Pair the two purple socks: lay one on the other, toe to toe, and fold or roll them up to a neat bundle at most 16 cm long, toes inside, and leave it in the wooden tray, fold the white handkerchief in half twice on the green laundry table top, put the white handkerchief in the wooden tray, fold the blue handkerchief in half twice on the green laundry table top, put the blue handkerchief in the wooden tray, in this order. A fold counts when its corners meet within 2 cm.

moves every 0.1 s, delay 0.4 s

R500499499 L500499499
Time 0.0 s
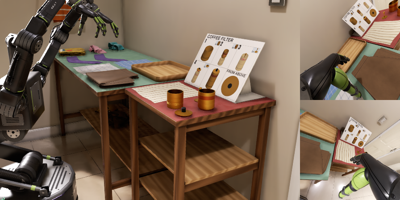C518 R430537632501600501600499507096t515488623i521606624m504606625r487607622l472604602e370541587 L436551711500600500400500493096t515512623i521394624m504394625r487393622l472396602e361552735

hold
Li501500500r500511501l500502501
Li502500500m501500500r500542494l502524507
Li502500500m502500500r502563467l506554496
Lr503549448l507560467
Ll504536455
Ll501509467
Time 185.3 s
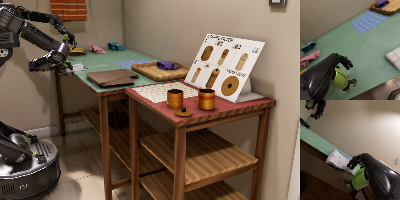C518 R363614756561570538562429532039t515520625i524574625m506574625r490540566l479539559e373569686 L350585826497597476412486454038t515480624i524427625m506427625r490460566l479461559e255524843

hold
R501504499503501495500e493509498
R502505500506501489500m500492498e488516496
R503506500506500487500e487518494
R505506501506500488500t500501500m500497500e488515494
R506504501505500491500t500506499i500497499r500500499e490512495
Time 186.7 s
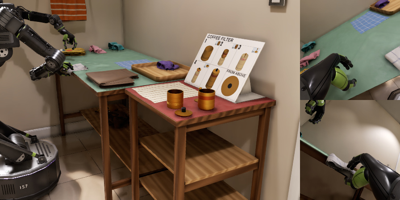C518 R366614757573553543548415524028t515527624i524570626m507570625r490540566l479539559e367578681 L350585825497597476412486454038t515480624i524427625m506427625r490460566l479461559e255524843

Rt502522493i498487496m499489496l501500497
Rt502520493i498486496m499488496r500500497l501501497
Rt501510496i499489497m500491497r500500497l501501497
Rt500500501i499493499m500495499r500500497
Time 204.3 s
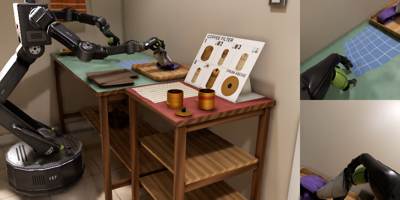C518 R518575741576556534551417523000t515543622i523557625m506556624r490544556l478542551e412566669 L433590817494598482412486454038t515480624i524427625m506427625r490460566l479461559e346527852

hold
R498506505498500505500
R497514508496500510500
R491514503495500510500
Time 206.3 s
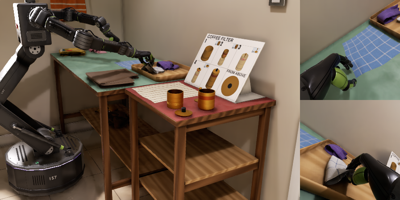C518 R499600728542589519581454536000t515542623i523556625m506556624r490544556l478542551e413548652 L433590817494598482412486454038t515480624i524427625m506427625r490460566l479461559e346527852

hold
hold
hold
hold
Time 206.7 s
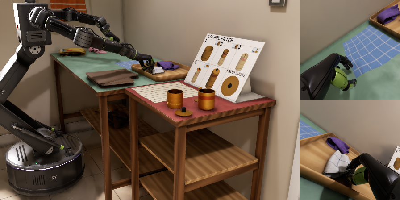C518 R499604725534593516585462537000t515542623i523556625m506556624r490544556l478542551e414546652 L433590817494598482412486454038t515480624i524427625m506427625r490460566l479461559e346527852

Rm499491496
Rt502510496i500494498m500497498r499499502l500499501
Rt500493500i501506500m500508500r500498506l501499503
Rt500481501i501515500m501515501r500499506l501498507
Rt500478502i500516501m500515502r500499504l500499505
Rt500485502i500510501m500509501r500500502
Rt500495501i500503500m500503500r500500502l500500502
Rr500500502
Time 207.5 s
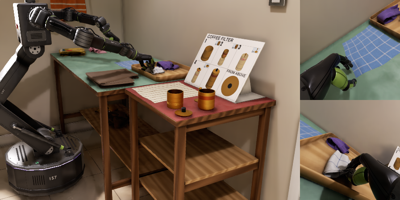C518 R499604725534593516585462537013t515536623i524563625m506564624r490542561l479540554e414546652 L433590817494598482412486454038t515480624i524427625m506427625r490460566l479461559e346527852

Rr500500502l501500502
Rt500499500
R499497500499500500500r500499501
R499490500498500502500r500499501
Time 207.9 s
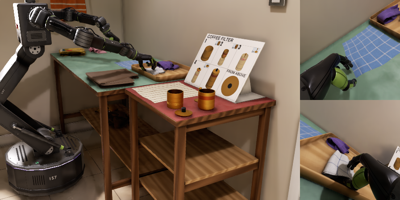C518 R499604725534593516585462537035t515522625i524572625m506572625r490542563l478539558e414546652 L433590817494598482412486454038t515480624i524427625m506427625r490460566l479461559e346527852

R498483500498499505500
R499479501497499506500
R499478502497500507500
R499479505496499509500
R500480509495498512500e513480517
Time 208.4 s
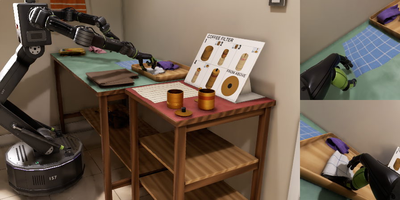C518 R499601725531594514586466539036t515522625i524572625m506572625r490541565l479539559e415542652 L433590817494598482412486454038t515480624i524427625m506427625r490460566l479461559e346527852

R501483513495498514500e514482523
R502485515495498515500e515487529
R501487516495497516500e513490531
R500487516496497515500
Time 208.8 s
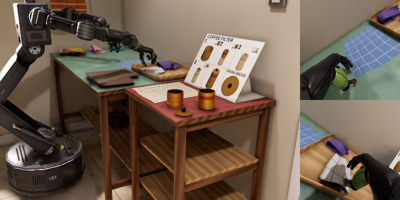C518 R499594726520598510589478541036t515522625i524572625m506572625r490541565l479539559e418537654 L433590817494598482412486454038t515480624i524427625m506427625r490460566l479461559e346527852

R499491510497498509500
hold
hold
hold
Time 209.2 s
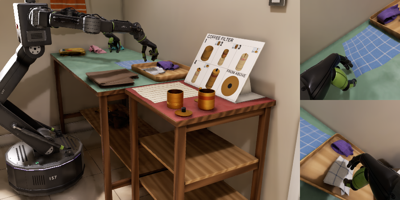C518 R499588732497600503589502545036t515522625i524572625m506572625r490541565l479539559e424530665 L433591817494598482412486454038t515480624i524427625m506427625r490460566l479461559e346527852

R495510507500500501500
R492522514499500503500
R490527517498500504500
R490524516498500503500
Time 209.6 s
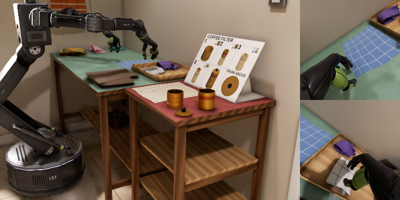C518 R499587733491600501589507546036t515522625i524572625m506572625r490541565l479539559e425529670 L433590817494598482412486454038t515480624i524427625m506427625r490460566l479461559e346527852

R492519511
R495513506499500501500
R497510502
R498510501
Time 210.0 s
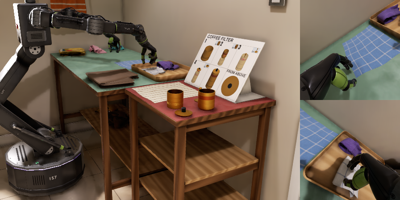C518 R495597740486599499588513546036t515522625i524572625m506572625r490541565l479539559e426534676 L433590818494598482412486454038t515480624i524427625m506427625r490460566l479461559e346527852

R499509501
R499508501
R499505500
hold
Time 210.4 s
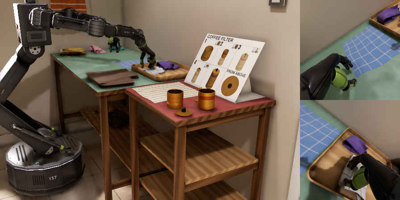C518 R494603741485599498588514545036t515522625i524572625m506572625r490541565l479539559e426536679 L433590817494598482412486454038t515480624i524427625m506427625r490460566l479461559e346527852

hold
hold
R499501500
R499502500m500500501
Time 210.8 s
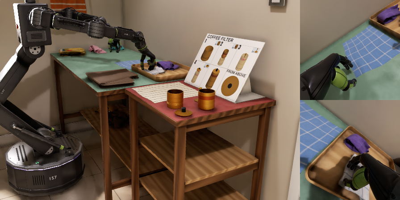C518 R494606742485599498588514546036t515522625i524572625m506572625r490541565l479539559e426538679 L433590817494598482412486454038t515480624i524427625m506427625r490460566l479461559e346527852

R498502500
Rm500501501
R498502499
Rm500502501
R497502500i500501501
R494502506
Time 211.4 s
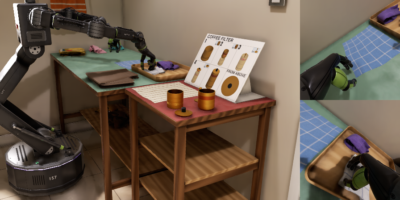C518 R494606742486599498588513546035t515522625i524572625m506571625r490541565l479539559e426538680 L433590817494598482412486454038t515480624i524427625m506427625r490460566l479461559e346527852

R491502512m500503502e501498508
R490502515m500503501
R490502516m500503501
R489502517m500503501
R489502516
R489502516i501502500
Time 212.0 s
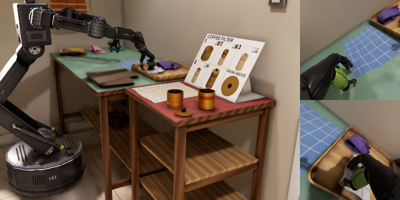C518 R493606744486599499588513545035t515522625i523571626m506571625r490541565l479539559e426538680 L433590817494598482412486454038t515480624i524427625m506427625r490460566l479461559e346527852

R489502516
R489501516
R490501514
R493501509m501503502
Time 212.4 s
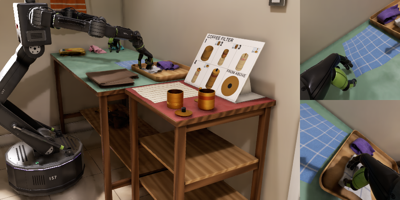C518 R490606751486599499588513545035t515522625i523571626m506571625r490541565l479539559e427537684 L433590817494598482412486454038t515480624i524427625m506427625r490460566l479461559e346527852

hold
R497502501m501503501
Ri500499500
hold
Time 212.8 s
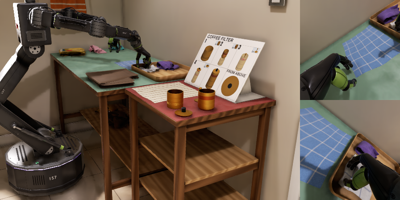C518 R486606757486599498588513545036t515522625i524573626m506572625r490541565l479539559e427537687 L433590817494598482412486454038t515480624i524427625m506427625r490460566l479461559e346527852

Rm500504501
Ri499500500
hold
R498500500t500501500i500499500m500502501
R499492499t500508498i500495499m500497499
R500483498t501516496i499491498m500493498r500500497l500500498
R503479492500497500500t502523493i499488497m500488496
R507482485500493500500t502520494i499490498m500490497r500500497l501500497
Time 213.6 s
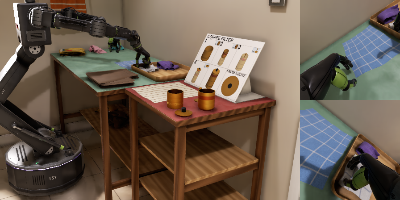C518 R486606758486599498588513545036t515522625i523572626m506572625r490541565l479539559e427538688 L433590817494598482412486454038t515480624i524427625m506427625r490460566l479461559e346527852

R510491477500489500500t499491504i501502502m500501502r500500503l500500502e500496490
R512498471499487499500t498485505i501506502m500505503
R511502472499487499500t499497502i500499500m500499501r500500501l500500501
R509505477500489499500t499497501i500499500m500498501r500500501l500500501
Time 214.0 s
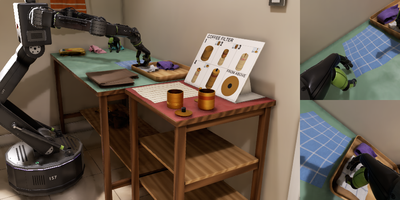C518 R487600756486599498586514548006t517541619i523561623m506563622r490541563l479539557e427535684 L433590818494598481412486454038t515480624i524427625m506427625r490460566l479461559e346527852

R505509486500493500500t500505499i500498499m500498499r500500499l501500500
R502511494t500496502i501501501m500500501r500500501l500500501
R499513498t500497501
R499512499i500501501
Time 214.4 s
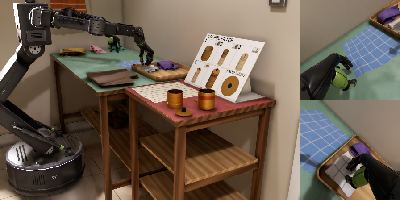C518 R492600744487599494576514563012t515535623i523562624m506563624r490541565l479539559e427536679 L433590817494598482412486454038t515480624i524427625m506427625r490460566l479461559e346527852

R495508499
R490502498m500501500
R490501498
hold
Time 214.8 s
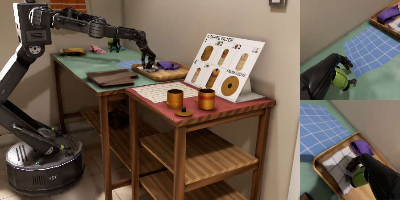C518 R494605741487599493573514566015t515532624i524562625m506562625r490540566l478539560e426539680 L433590817494598482412486454038t515480624i524427625m506427625r490460566l479461559e346527852

hold
R499499500500500500500
Rm500502501
hold
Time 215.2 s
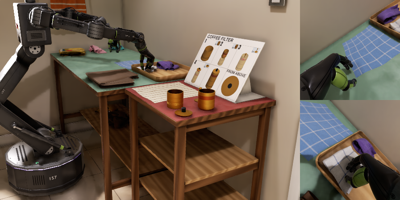C518 R491606741487599494574514566016t515531624i524562625m506562625r490540566l478539560e426539678 L433590817494598482412486454038t515480624i524427625m506427625r490460566l479461559e346527852

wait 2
Rm500502501
R497499500 L497499499 B501500500
R495499498 L495499498 B504500500
R492499496m500502501 L492499497 B507500500
R490500495 L491500496 B510500500
R489500495 L489500495 B512500500
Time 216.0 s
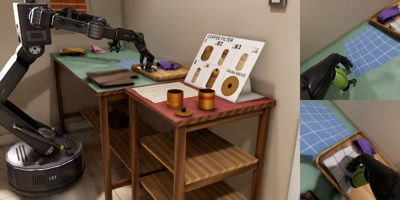C518 R491606741487599494574514566016t515531624i524562625m506562625r490540566l478539560e426539677 L433590817494598482412486454038t515480624i524427625m506427625r490460566l479461559e346527852

R489500495 L489499495 B513500500
R489499495m501501501 L489499495 B512500500
R491499495 L491499496 B509500500
R493499497 L493499497 B506500500
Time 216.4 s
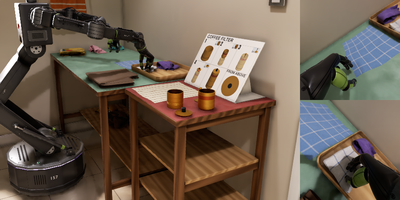C518 R491606741488599494574513566017t515531624i524563625m506563625r490540566l478539560e428538674 L433590817494598482412487454038t515480624i524427625m506427625r490460566l479461559e348527855

L496498498
hold
Rm500502501
hold
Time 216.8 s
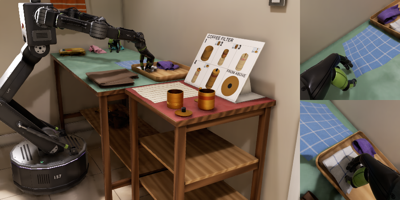C518 R492606741488599494574513566016t515531624i524562625m507562625r490540566l478539560e431538672 L433590818494598482412486454038t515480624i524427625m506427625r490460566l479461559e350527858

hold
R501490500m499501501
R503482500500501500500
R506481500500506499500
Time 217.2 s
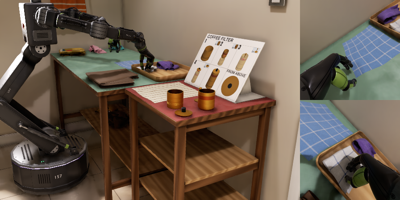C518 R491606741488599494574513566016t515531624i524562625m507563626r490540566l478539560e431538672 L433590817494598482412486454038t515480624i524427625m506427625r490460566l479461559e350527858

R508487499500512499500m500499499
R509494499500515498500
R509498500500516498500
R508503501500515498500
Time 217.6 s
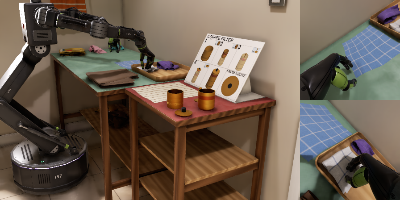C518 R492603741487599494574514566017t515531624i524562625m506564626r490540566l478539560e431537672 L433590817494598482412486454038t515480624i524427625m506427625r490460566l479461559e350527858

R507506500499513498500
R504509499499508499500
R501510500
R499512500500501500500
